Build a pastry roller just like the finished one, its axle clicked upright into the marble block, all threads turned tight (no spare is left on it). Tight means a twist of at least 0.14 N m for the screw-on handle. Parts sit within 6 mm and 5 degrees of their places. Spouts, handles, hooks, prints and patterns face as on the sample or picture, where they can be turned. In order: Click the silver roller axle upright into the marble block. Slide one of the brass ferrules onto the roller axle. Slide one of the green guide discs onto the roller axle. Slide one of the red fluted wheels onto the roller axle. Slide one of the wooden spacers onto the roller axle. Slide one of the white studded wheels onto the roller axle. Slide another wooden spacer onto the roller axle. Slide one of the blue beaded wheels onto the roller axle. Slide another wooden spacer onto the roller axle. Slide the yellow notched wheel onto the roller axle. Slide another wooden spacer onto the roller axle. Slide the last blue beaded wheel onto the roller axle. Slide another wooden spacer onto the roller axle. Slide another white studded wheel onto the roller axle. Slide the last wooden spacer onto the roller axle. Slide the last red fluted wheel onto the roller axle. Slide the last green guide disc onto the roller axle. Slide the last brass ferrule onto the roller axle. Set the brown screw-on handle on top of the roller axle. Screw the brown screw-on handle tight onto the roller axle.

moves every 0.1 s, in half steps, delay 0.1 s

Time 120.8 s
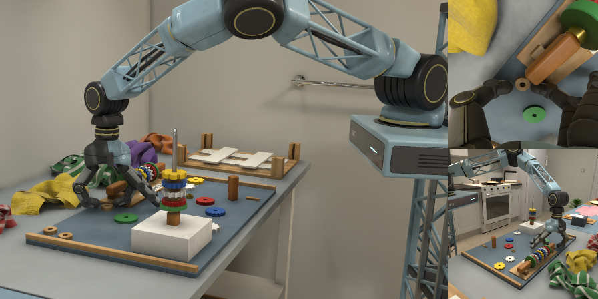C512 R430609571500600500594500533030t500469658i530624657m500523660r470622659e512483513

Rt500504500m500495500
Rt500504500m500501500
Rt500500499i500499501m500498499r500502498
Rt500502498i500493506m500495497r500498502
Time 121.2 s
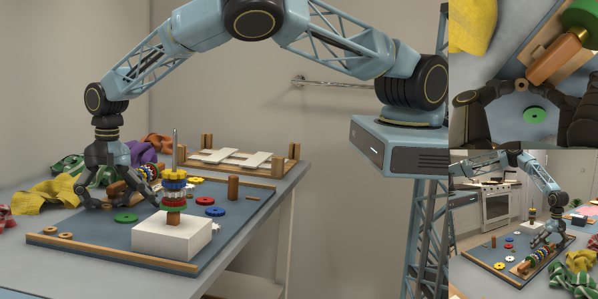C512 R430610571500600500594500533023t500473659i530624657m500519661r470622659e512484512

Rt500501498r500494504
R500498500t500503499i500492506m500494498r500493505
R500496500i500492506r500494505
R500492500i500492506r500498501
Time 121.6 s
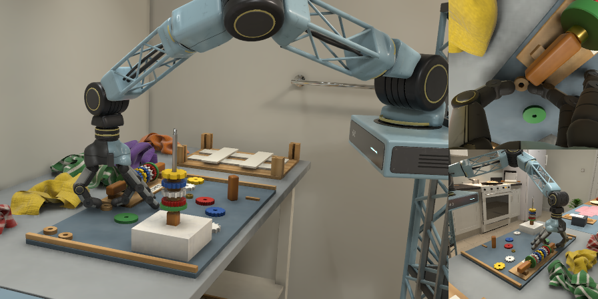C512 R430609571500600500594500533021t500473657i530618663m500518659r470614666e512483512

R500488500t500504499i500492505m500495499
R502482500i500492505r500501499
R502468500i500493504m500494498r500503498
R505452495500496500500i500493504
